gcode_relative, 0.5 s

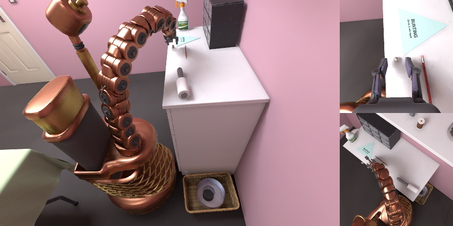R 337 540 897, 3 66 -75, 100 -5 0, 45. Camera 409 -482 1323, -12 67 -73, 99 3 -13

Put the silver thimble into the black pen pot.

G91 G1 X0.5 Y14.9 Z-23.7
